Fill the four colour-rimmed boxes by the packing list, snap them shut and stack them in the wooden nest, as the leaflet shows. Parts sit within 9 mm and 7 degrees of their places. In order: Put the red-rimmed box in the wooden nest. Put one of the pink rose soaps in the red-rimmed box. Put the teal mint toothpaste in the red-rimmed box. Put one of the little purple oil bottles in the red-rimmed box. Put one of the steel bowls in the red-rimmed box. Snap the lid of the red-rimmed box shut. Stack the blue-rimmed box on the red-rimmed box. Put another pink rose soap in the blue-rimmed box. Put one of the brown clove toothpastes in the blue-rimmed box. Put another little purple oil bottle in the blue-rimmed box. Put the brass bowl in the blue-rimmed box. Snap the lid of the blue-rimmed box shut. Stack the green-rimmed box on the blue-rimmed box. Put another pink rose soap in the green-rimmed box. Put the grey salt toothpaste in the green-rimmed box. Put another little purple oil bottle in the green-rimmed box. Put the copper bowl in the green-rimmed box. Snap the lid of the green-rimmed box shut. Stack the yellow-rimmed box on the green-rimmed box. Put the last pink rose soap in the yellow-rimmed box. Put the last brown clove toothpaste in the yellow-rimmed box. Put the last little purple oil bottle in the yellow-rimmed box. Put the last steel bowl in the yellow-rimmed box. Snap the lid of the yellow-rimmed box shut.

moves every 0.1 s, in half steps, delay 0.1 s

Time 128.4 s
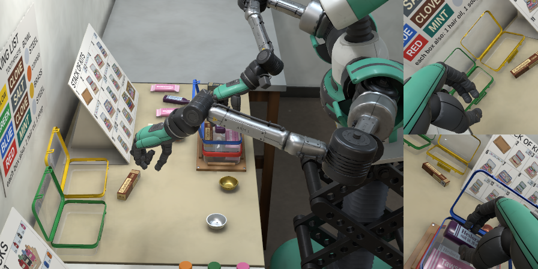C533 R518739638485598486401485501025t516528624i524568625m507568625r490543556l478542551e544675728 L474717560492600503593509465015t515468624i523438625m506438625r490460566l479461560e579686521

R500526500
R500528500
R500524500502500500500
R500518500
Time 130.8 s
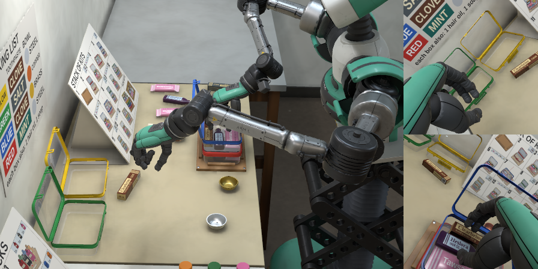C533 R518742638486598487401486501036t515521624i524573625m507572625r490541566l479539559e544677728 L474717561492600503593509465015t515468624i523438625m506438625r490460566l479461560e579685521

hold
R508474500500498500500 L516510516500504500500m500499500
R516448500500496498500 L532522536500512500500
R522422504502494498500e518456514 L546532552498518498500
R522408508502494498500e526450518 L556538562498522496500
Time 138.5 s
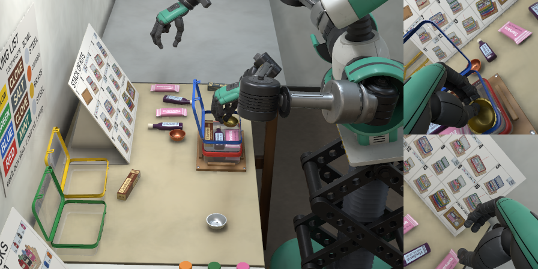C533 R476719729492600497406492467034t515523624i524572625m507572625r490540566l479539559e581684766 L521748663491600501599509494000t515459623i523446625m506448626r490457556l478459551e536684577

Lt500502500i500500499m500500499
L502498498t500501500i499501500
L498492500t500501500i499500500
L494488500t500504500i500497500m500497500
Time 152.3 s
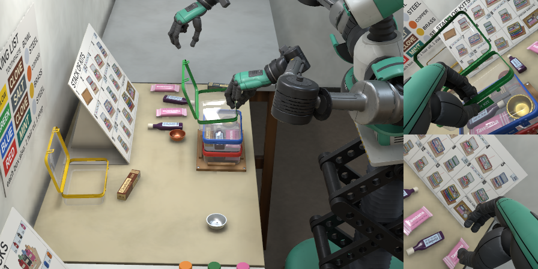C533 R493718728492600497406491467034t515523624i524572625m507572625r490540566l479539559e597684765 L531727650467594502594533496000t515460624i523446625m507447625r490458556l478458551e556677563

hold
hold
hold
hold
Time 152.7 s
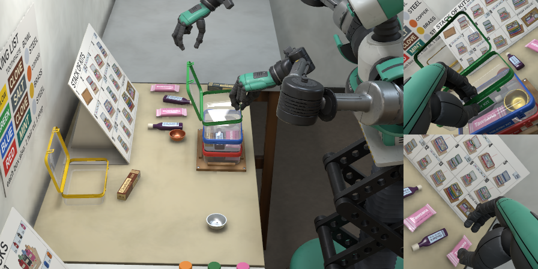C533 R493720728493600497406492467034t515523624i524572625m507572625r490540566l479539559e600684765 L532729649467594502594533496000t515460624i523446625m507447625r490458556l478458551e559677563

hold
hold
hold
hold
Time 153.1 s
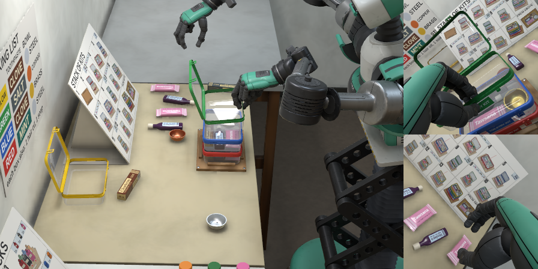C533 R495719728492600497406491467034t515523624i524572625m507572625r490540566l479539559e600684765 L533728649467594502594533496000t515460624i523446625m507447625r490458556l478458551e559677563

hold
L506502500498504510500
L506510502496506518500
L504512502498504514500
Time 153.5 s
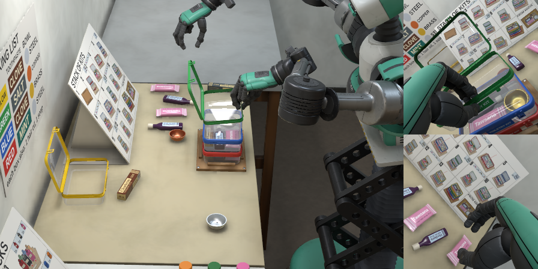C533 R494719728492600497406492467034t515523624i524572625m507572625r490540566l479539559e600684765 L533728649464593502593536495000t515460624i523446625m507447625r490458556l478458551e559677563

L502512500
L500516500
L500522500
L500522500
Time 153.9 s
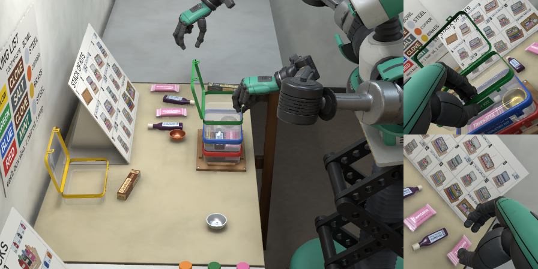C533 R494719728492600497406492467034t515523624i524572625m507572625r490540566l479539559e600684765 L533731650459591502591541493000t515460624i523446625m507447625r490458556l478458551e558679565

L502520498
L502516500
L502510500e498498502
L500504500
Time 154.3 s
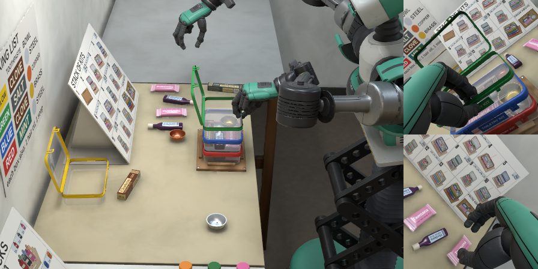C533 R494719728492600497406492467034t515523624i524572625m507572625r490540566l479539559e600684765 L533736650459591502591541493000t515460624i523446625m507447625r490458556l478458551e558681565

Lt501483493i499509496r500499500
L500498500
hold
Lt501487495i499506497m499508496
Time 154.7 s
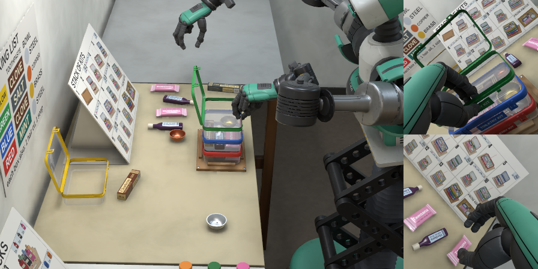C533 R494719728492600497406492467034t515523624i524572625m507572625r490540566l479539559e600684765 L533737650459591502591541493000t515460624i524446625m507447625r490457556l478458551e558681566

Lt500496499i499502500m500503499
Lt500501500i500499500m500499500
Lt500501500m500499500
Lt500501500i500498500m500498500
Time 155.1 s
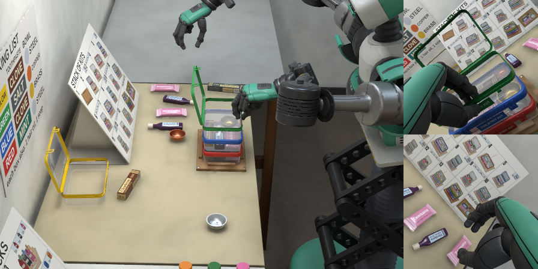C533 R494719728492600497406492467034t515523624i524572625m507572625r490540566l479539559e600684765 L533737650459591502591541493001t515461624i524445625m507446626r490457556l478458551e558681566

Lt500502500i500498500m500498500
Lt500506500i500494500m500493500r500501501l500501501
Lt500506500i500495500r500500503
Lt500504500r500501504l501502505
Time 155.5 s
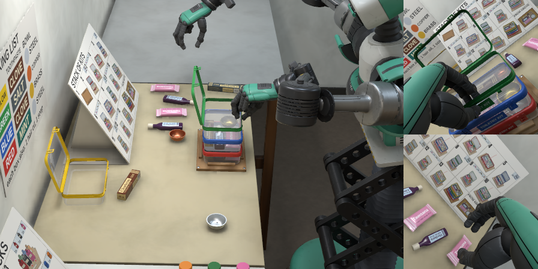C533 R494719728492600497406492467034t515523624i524572625m507572625r490540566l479539559e600684765 L533737650459591502591541493007t515464624i524442625m507442626r490457556l478458551e558681566

Lr500503504l501501503
L500496500m500500499r500502506l501501505
L500474500l500501504
L498450496500502500500l500501504
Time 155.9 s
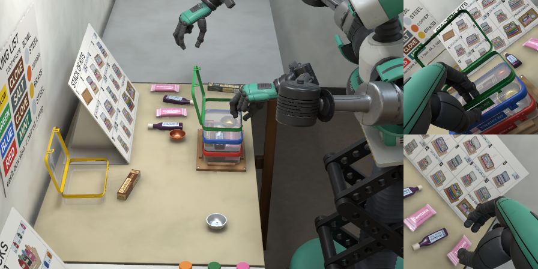C533 R494719728492600497406492467034t515523624i524572625m507572625r490540566l479539559e600684765 L533736650459591502591541493015t515468624i524438625m507438626r490460562l478460555e558681566

L490440474498504496500r500500502
L478444450500506492500e539470422
L468460428500508492500
L461476412500508492500
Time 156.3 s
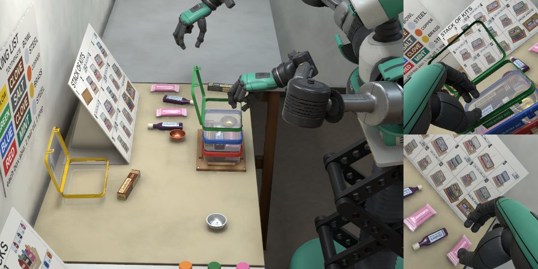C533 R494719728492600497406492467034t515523624i524572625m507572625r490540566l479539559e600684765 L531725645462592502592538491015t515468624i524438625m507438625r490460566l478461559e562675556

L459488406500508490500
L457488406500508490500e577512411
L459490408500508492500e578512425
L459490408500508492500e574518438
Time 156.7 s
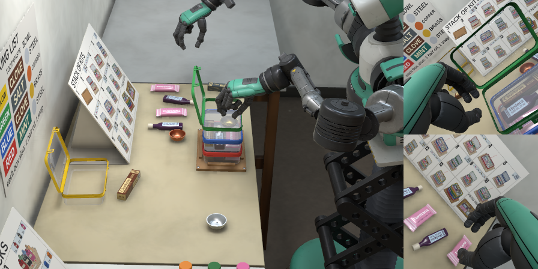C533 R494719728492600497406492467034t515523624i524572625m507572625r490540566l479539559e600684765 L522722625469595504594532485015t515468624i524438625m507438625r490460566l478461559e578677535

L459490406500508492500e568516452
L457492406498508492500
L457492406498508492500
L457492406498508492500
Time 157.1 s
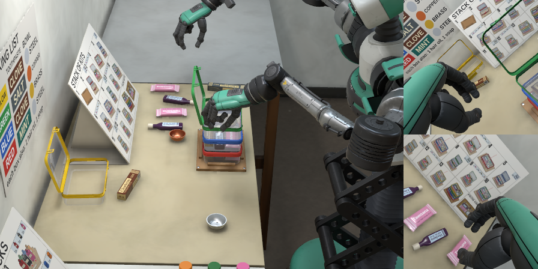C533 R494719728492600497406492467034t515523624i524572625m507572625r490540566l479539559e600684765 L513720606475597505594525479015t515468624i524438625m507438625r490460566l478461559e592680523

L459492406498508492500
L459492408498508492500
L457494408498506492500
L457494406496506492500
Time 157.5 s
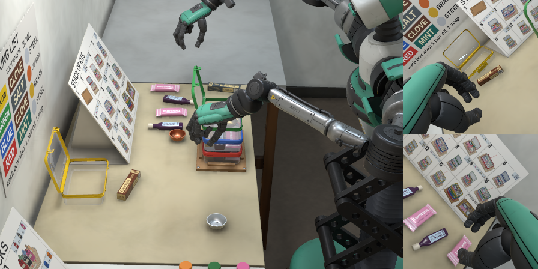C533 R494719728492600497406492467034t515523624i524572625m507572625r490540566l479539559e600684765 L505719586483598505594518472015t515468624i524438625m507438625r490460566l478461559e600683519

L459494410496508492500e496494500
L463494416496508492500e492492504
L470494432496506494500e490494504
L480496450
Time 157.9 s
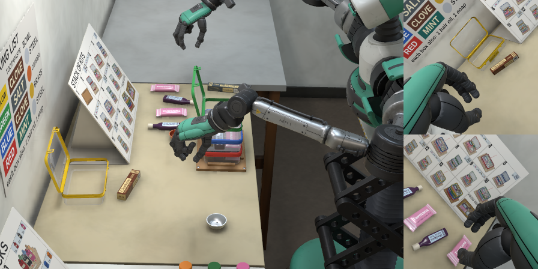C533 R494719728492600497406492467034t515523624i524572625m507572625r490540566l479539559e600684765 L496717567490599504594511467015t515468624i524438625m507438625r490460566l478461559e600683520

L490496474
L496498492500500500500
hold
hold
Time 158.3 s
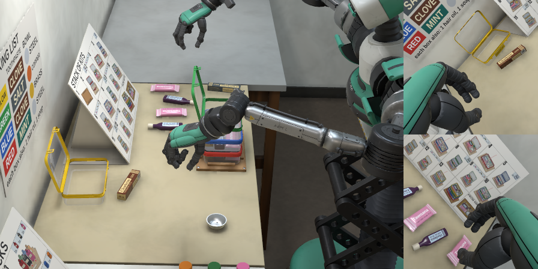C533 R494719728492600497406492467034t515523624i524572625m507572625r490540566l479539559e600684765 L493717560492600503593509465015t515468624i524438625m507438625r490460566l478461559e598682520

B500499500
B503491500
B508477500
B513463501
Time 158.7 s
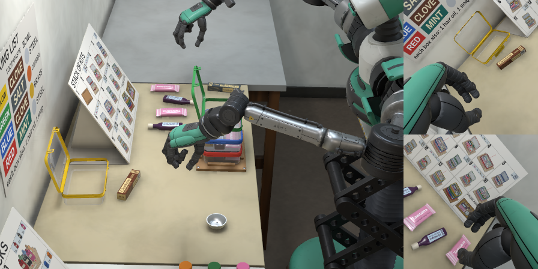C533 R494718729492600498406492467034t515523624i524572625m507572625r490540566l479539559e599684767 L493717562491600504593509465015t515468624i524438625m507438625r490460566l478461559e598682522

B516455500
B517452500
B515456500
L504500492500500500500 B511466501
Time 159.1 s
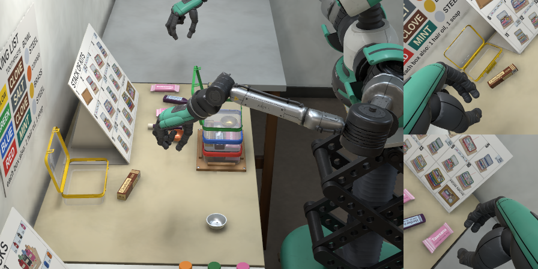C533 R486720751492600497406492467034t515523624i524572625m507572625r490540566l479539559e593684785 L485717583492600503593509465015t515468624i524438625m507438625r490460566l478461559e592682540

B506482500
hold
hold
hold
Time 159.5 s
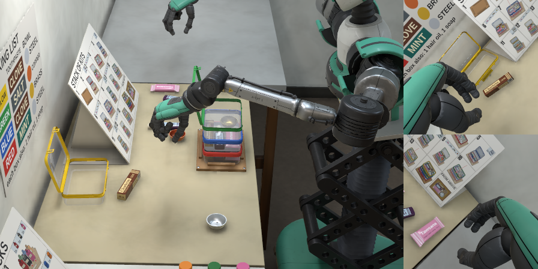C533 R484719756492600497406492467034t515523624i524572625m507572625r490540566l479539559e590684794 L483717589492600502593509465015t515468624i524438625m507438625r490460566l478461559e589682549

hold
hold
hold
hold
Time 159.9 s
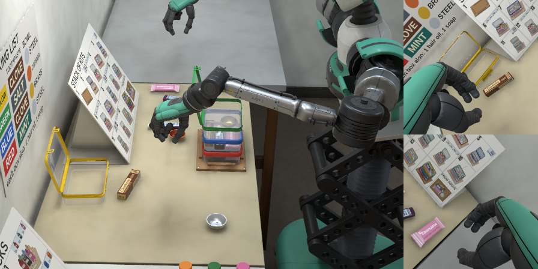C533 R484720757492600497406492467034t515523624i524572625m507572625r490540566l479539559e590684794 L483717589492600503593509465015t515468624i524438625m507438625r490460566l478461559e589682549

R500500496500498500500t500498500i500501500m500501500
R498510494502490500500
R494520492506478500500t500497500i500502500m500502500
R488532488510466502500
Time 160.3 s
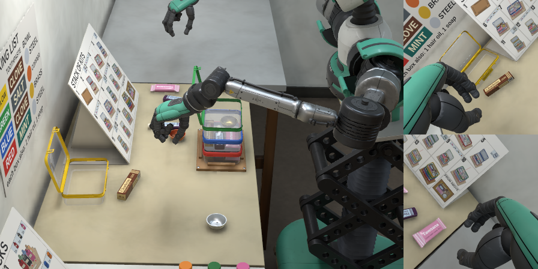C533 R484721755492600498408492461037t515521624i524573625m507573625r490540566l479539559e590684794 L484717589492600503593509465015t515468624i524438625m507438625r490460566l478461559e589682549

R484540482510460502500t500498500i500502500m500502500
R484544480510456502500
R484544480510456504500t500498500i500502500m500502500
R484544482510456506500
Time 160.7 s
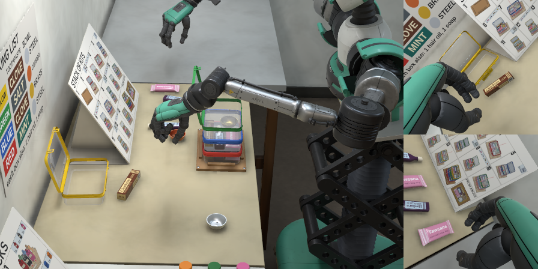C533 R481730752491600503424495435041t515519624i524575625m507575625r490540566l479539559e584686791 L483717589492600503593509465015t515468624i524438625m507438625r490460566l478461559e589682549

R484544482508454506500t500497500i500502500m500502500
R486544482508454506500
R484544482508456508500t500498500i500502500m500502500e464512476
R484544482508456508500i500502500
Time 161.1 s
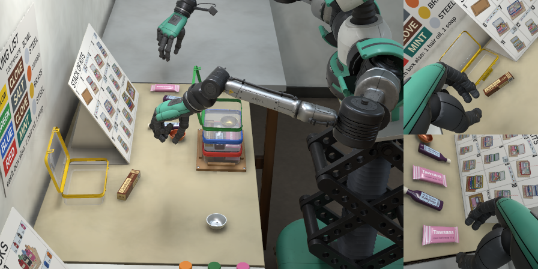C533 R477739748485599505450497414046t515516624i524577625m507577625r490540566l479539559e576690787 L483717589492600503593509465015t515468624i524438625m507438625r490460566l478461559e589682549

R486542482508456508500t500498500i500502500m500502500
R486542484506458508500
R486538486504460508500t500498500i500502500m499502500
R488530488504466508500
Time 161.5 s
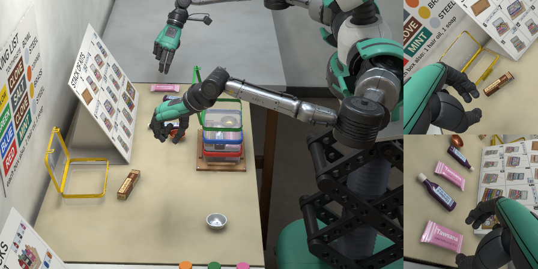C533 R474748744478597504480499402050t515514624i524579625m507579625r490540566l479539559e569694781 L483717589492600503593509465015t515468624i524438625m507438625r490460566l478461559e589683549

R492524490502476506500m500501500
R496512494502486502500
hold
hold
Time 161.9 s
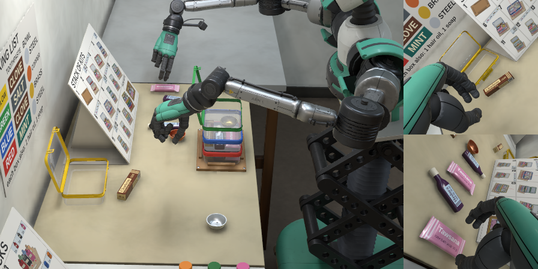C533 R472753742475597501496500400052t515514624i524580625m506580625r490540566l479539559e564697775 L483717589492600503593509465015t515468624i524438625m507438625r490460566l478461559e589683549

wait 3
R500500502
R500500504
R500500502
hold
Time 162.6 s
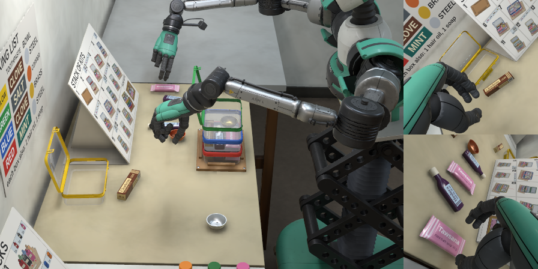C533 R472753743475597502495500400052t515514624i524580625m507580625r490540566l479539559e564697775 L483717589492600503593509465015t515468624i524438625m507438625r490460566l478461559e589683549

hold
hold
R506520498500498502500
R510540498
R508546500
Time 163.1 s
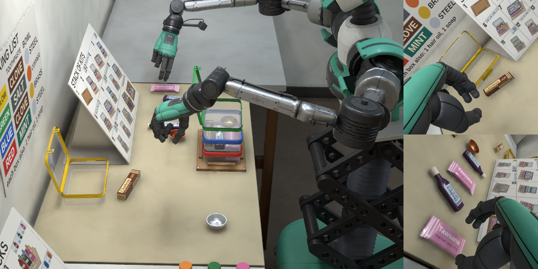C533 R472754742474597501496500400052t515514624i524580625m507580625r490540566l479539559e564698776 L483717589492600503593509465015t515468624i524438625m507438625r490460566l478461559e589682549

R502540500498498500500
R500532498e494508492
R500524498500500500500t500503500i500497500m500497500
R500512500t500509500i500492500m500491500
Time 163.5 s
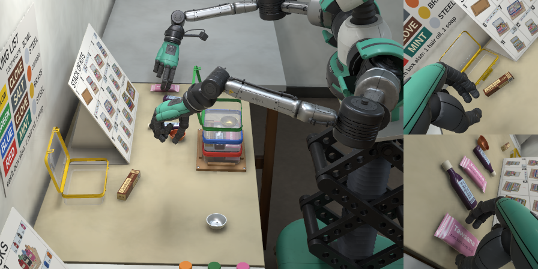C533 R473763742474597500497499400052t515514624i524580625m507580625r490540566l479539559e564701775 L483717589492600503593509465015t515468624i524438625m507438625r490460566l478461559e589683549

R500508500t500501500i500498500m500498500
R500502500t501507500i500497500m500497499r500500499l500501499
Rt500501500i500498500m500497500l501500500
Rt500504500i500495500m500495500
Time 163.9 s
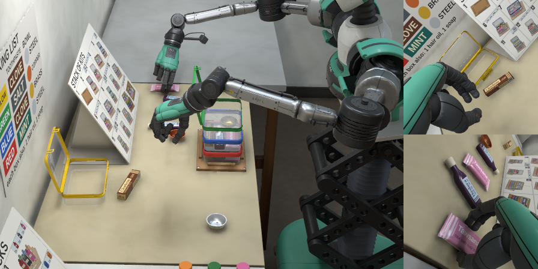C533 R473766742474597501497500400042t515518624i524576625m507575625r490540566l478539559e564702774 L483717589492600503593509465015t515468624i524438625m507438625r490460566l478461559e589682549

Rt500501500i500499500m499500500l500500501
R500496500t501510499i499497500m500498499r500500499l500500499
R500484500t502518496i499494499m500494498r500500497l500500497
R500466500t502522495i499490498m500491497
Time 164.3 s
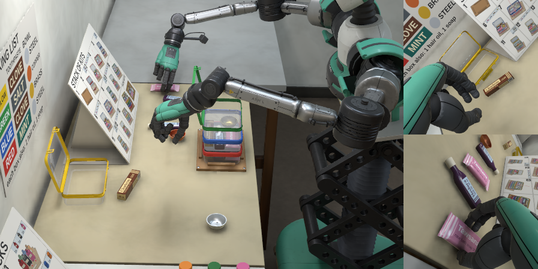C533 R473765742474597501497500400038t515521624i524574626m506574625r490540565l479539559e564702775 L483717589492600503593509465015t515468624i524438625m507438625r490460566l478461559e589682549

R502442500500506500500t501519495m500490497r500500497l501501497
R502424500500514500500t501520495i499487498m499488497r500500497
R504406498500522500500l501501498
R506398494500528500500r500500497l500500498e528452528
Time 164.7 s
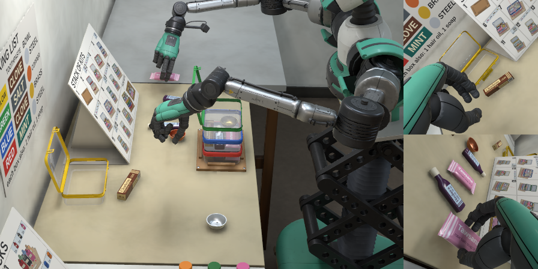C533 R473752742474597503490500401036t515522624i524573626m506573625r490540561l479540555e566697778 L483717589492600503593509465015t515468624i524438625m507438625r490460566l478461559e589682549

R518398482500532500500l500500498e536450532
R534406470500532500500t502521494i499489497r500501497l500500498e538456532
R554428454500532500500
R568448440498534500500
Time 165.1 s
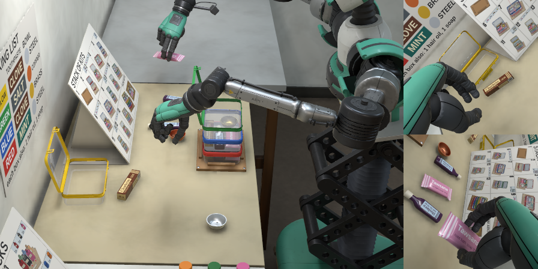C533 R478731738475596509467500406036t515522624i524573626m506572625r490541558l479540553e573688784 L483717589492600503593509465015t515468624i524438625m507438625r490460566l478461559e589683549

R576468432498534500500m500490497r499501499l500501499
R580478428500532500500
R580488426500532500500
R580494426498532498500t501521495r500501499l500501499
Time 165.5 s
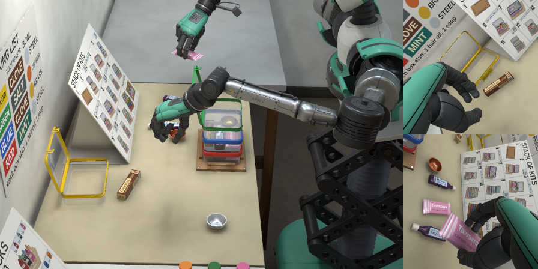C533 R495724723477596515445500416036t515522624i524573625m506572625r490542557l478541552e582684790 L484717589492600503593509465015t515468624i524438625m507438625r490460566l478461559e589683549

R580498424498532498500e498480496
R578498422500532500500
R574498418500534500500
R568500414500534498500
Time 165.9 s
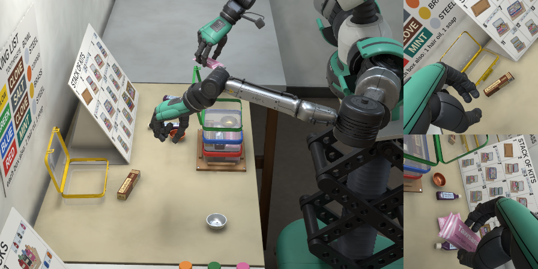C533 R512724707481596520427500432036t515522624i524573625m506572625r490542556l478542551e582680789 L484717589492600503593509465015t515468624i524438625m507438625r490460566l478461559e589682549

R558500408500532500500
R551500404500532500500e418458416 Le500500498
R541498400498534500500e415456392
R529498396500534500500e419458376
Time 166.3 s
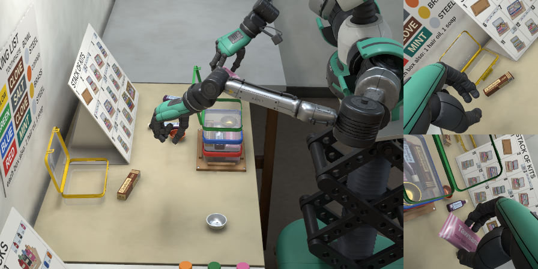C533 R525724688486596524413500451036t515522624i524573625m506572625r490542556l478542551e568673777 L483717589492600503593509465015t515468624i524438625m507438625r490460566l478461559e589682549

R511500392500532500500
R497498390500532500500
R489500390500532500500
R481502392500532500500e473498362
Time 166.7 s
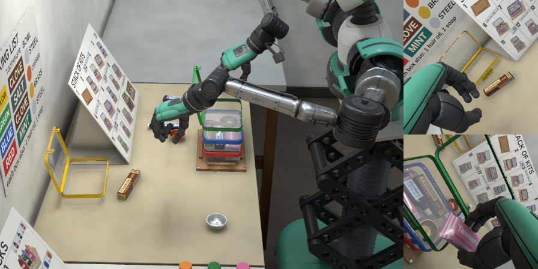C533 R527724665493596527403500474036t515522624i524573625m506572625r490542556l478542551e552667748 L483717589492600503593509465015t515468624i524438625m507438625r490460566l478461559e589682549

R479504398500530500500e487502370
R479508408500528502500e497508382
R486518432498522502500e500524414
R492528458498516502500e496540448
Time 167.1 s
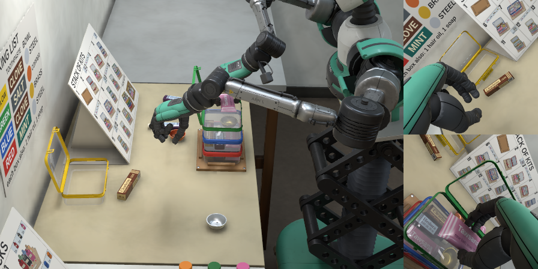C533 R523726644499596528400500497036t515522624i524573625m506572625r490542556l478542551e549668720 L483717589492600503593509465015t515468624i524438625m507438625r490460566l478461559e589682549

R494520482498510502500e496532472
hold
R500500502
hold
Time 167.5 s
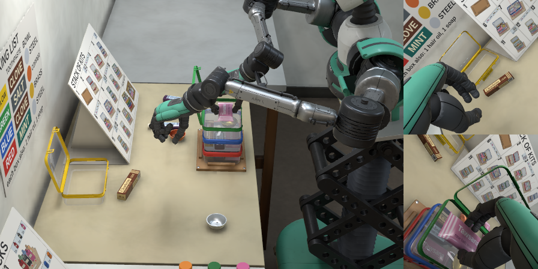C533 R522729640501596527400500503036t515522624i524573625m506572625r490542556l478542551e548674712 L483717589492600503593509465015t515468624i524438625m507438625r490460566l478461559e589682549

hold
R498506502
R496512504502502500500
R498514504
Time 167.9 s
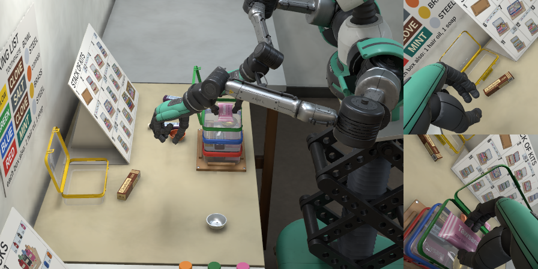C533 R522730641500596527400500503036t515522624i524573625m506572625r490542556l478542551e548674712 L483717589492600503593509465015t515468624i524438625m507438625r490460566l478461559e589682549

R500516502
R500524500e494526502
R500530500e492540500
R500532500e494534502
